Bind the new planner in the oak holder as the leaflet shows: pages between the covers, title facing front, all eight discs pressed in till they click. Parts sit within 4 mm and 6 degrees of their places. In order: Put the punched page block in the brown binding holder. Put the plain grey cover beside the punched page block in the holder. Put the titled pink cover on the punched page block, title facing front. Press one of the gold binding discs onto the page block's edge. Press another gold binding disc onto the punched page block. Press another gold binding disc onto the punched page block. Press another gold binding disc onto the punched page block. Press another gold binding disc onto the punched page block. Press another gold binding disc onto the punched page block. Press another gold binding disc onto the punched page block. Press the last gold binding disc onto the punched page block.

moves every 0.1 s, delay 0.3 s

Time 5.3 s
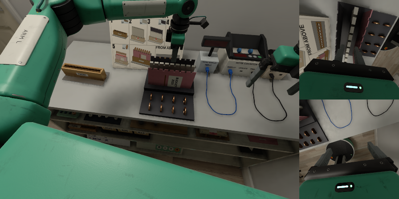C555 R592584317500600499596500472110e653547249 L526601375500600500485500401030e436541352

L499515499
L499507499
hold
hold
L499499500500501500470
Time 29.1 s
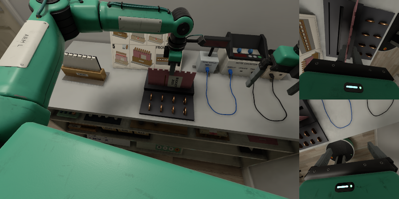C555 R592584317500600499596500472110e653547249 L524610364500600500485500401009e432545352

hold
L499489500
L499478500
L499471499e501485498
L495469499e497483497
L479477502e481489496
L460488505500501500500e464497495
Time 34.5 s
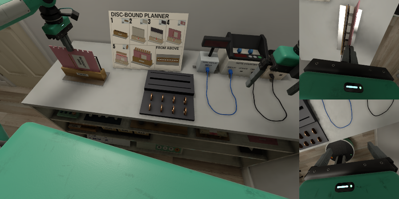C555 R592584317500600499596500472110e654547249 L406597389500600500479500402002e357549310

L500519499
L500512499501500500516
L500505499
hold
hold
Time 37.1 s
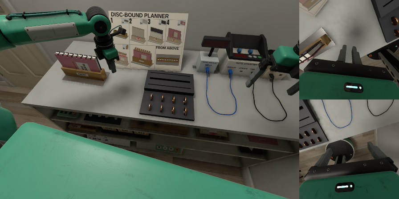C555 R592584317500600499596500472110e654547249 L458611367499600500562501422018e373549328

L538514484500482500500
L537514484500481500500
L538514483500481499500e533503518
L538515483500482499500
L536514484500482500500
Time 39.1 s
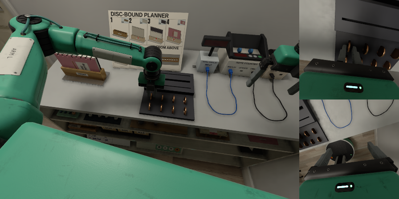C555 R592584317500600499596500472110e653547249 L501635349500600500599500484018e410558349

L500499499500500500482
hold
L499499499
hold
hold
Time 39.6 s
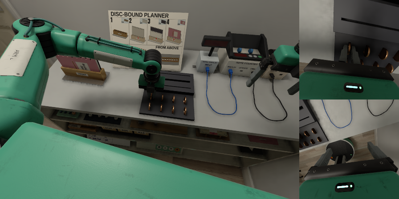C555 R592584317500600499596500472110e653547249 L501637349500600500599500484005e411559349

hold
hold
hold
L498500500
Le500498500
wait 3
L499489499
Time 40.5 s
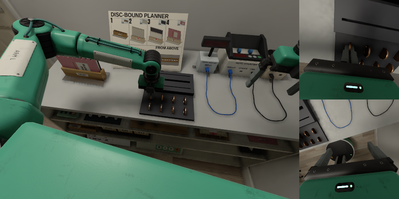C555 R592585317500600499596500472110e653548249 L501639349500600500599500484004e410560349

L498479500
L491477503
L481481506
L468481511
L458478516500501500500e461486483
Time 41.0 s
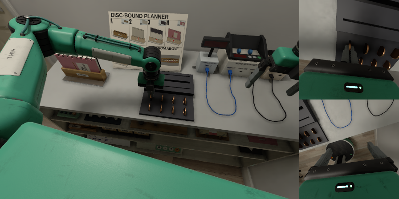C555 R592585317500600499596500472110e653548249 L500633349500600500599500484004e410558349

Re499501502 L453477518
L452475518
L453475518
L453477518501501501500
L453476519
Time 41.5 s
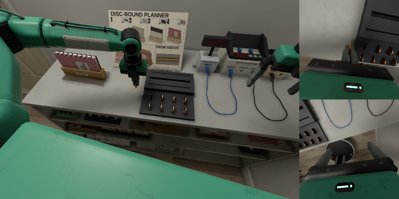C555 R592584317500600499596500472110e653547249 L480621357500600500599500483004e392550341

L453476518
L452476518
L452476518500501501500e478496478
L453476518e482494480
L453478518
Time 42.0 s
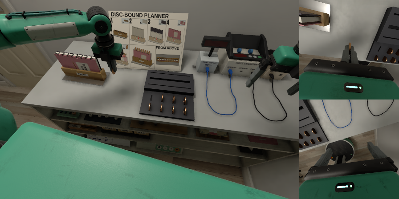C555 R592584317500600499596500472110e654547249 L455608368500600500598500482004e372548328

L451484518
L449490519500501500500
L448494520
L448497520
L449499519500500501500e493500490
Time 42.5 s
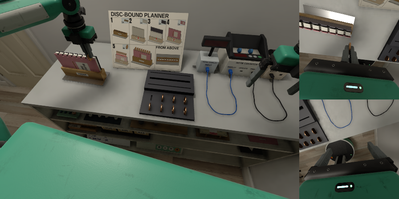C555 R592584318500600499596500472110e654547249 L426597380501600500598499481004e360548314

L449499519500501501500
L450499519
L451500518
L460501515
L472502511
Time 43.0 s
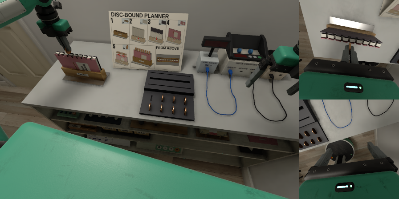C555 R592584318500600499596500472110e654547249 L398597392501600500598499479004e356550308

L486501505
hold
hold
hold
hold
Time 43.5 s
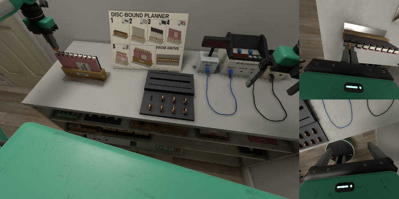C555 R592584318500600499596500472110e654547249 L384598397500600500598500479004e356550308

hold
L502498499
hold
L502498499
hold
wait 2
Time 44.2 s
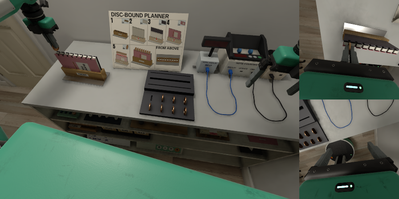C555 R592584318500600499596500472110e654547249 L385598397500600500598500479004e356550308

L500504499
L499510499
L499513498
L500512498
L501511499
L501510499
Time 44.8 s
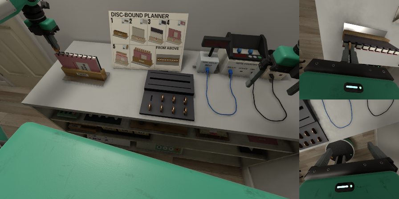C555 R592584318500600499596500472110e654547249 L385600397500600500598500479004e356551308

L501508499
L500509499500501500500
L500502499e502496503
L500494499
L501492499
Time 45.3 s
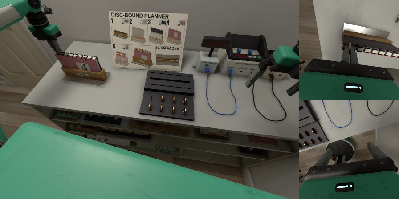C555 R592585318500600499596500472110e654547250 L384605397500600501598500480004e355552308

hold
hold
L500496499
hold
L501501499
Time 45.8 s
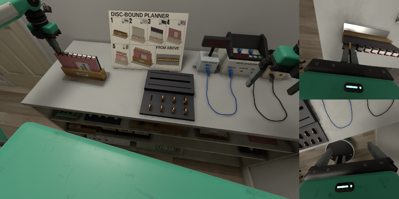C555 R592584317500600499596500472110e654547249 L385603397500600500598500479004e355551308

L501504499500500500513
L500503499
hold
hold
hold
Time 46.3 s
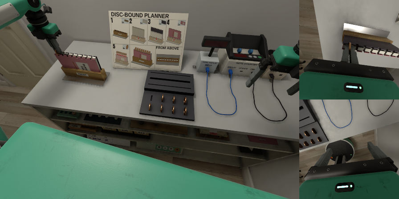C555 R592584317500600499596500472110e654547249 L385604397500600500598500479005e355551308

hold
L501484499
L503471498
L513476492
L524491486
L535501480500499500500
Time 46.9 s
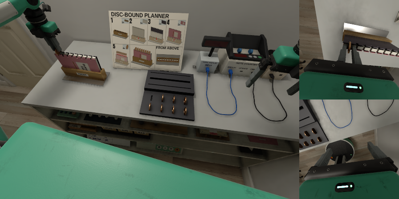C555 R592584317500600499596500472110e654547249 L385600397500600500598500479017e356551308

L544507476
L548511474
L548512474e503497504
L548513474500499500500
L548513474
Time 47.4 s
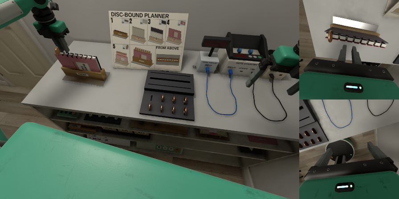C555 R592584318500600499596500472110e654547249 L402599388500600500598500480017e355550307

L548514474
L547514474
L547514474500499499500
L547514474e514498519
L548514474e520497524
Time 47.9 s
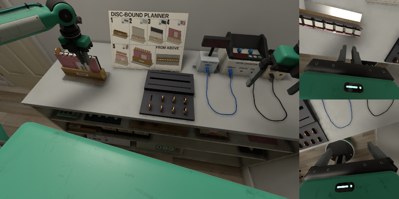C555 R592584318500600499596500472110e654547249 L427606373499600500598501481017e357550310

L547513474e522497525
L547514474500499499500
L547513474
L546513474
L547514474
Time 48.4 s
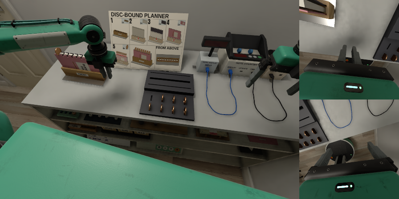C555 R592584318500600499596500472110e654547249 L455615358499600500598501483017e369549324

L547514474e539502529
L547514474500499499500e543501528
L547513474
L545513475
L538511478
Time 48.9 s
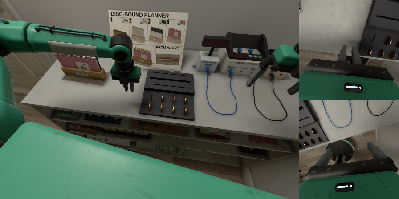C555 R592584317500600499596500472110e654547249 L478622345500600500599501483017e384550337

L529508483
L516504490
hold
hold
L499500499
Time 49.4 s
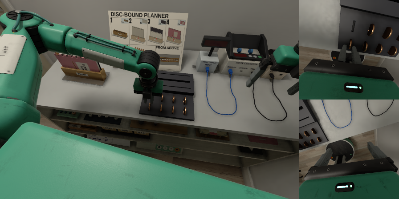C555 R592584317500600499596500472110e653547249 L498629334499600500599501484017e407554348

L499502499
L499510500500499500500
L498519501
L498521500e501508501
Re499502503 L498516500e502506501
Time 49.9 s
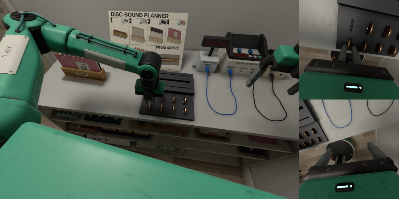C555 R592584317500600499596500472110e653547249 L499630334500600500599500484017e409555349

L499508500
hold
hold
L500499499500500500483
hold
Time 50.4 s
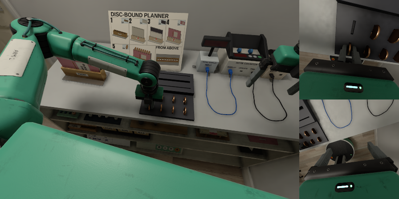C555 R592584317500600499596500472110e653547249 L498638334500600500599500485017e409559349

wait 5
L499499499
L498499499
L497499500
hold
hold
